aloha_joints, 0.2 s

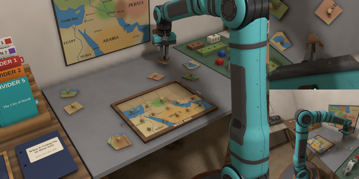R joints -14 9 103 0 67 9, 708 167 60, 0 0 -100, -9 100 0, 10. Camera -534 419 702, 83 -6 -55, -11 -99 -6
[-0.253, 0.165, 1.805, -0.002, 1.168, 0.165, 0.09]

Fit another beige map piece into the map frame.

[-0.292, 0.044, 1.947, -0.003, 1.149, -0.041, 0.00]
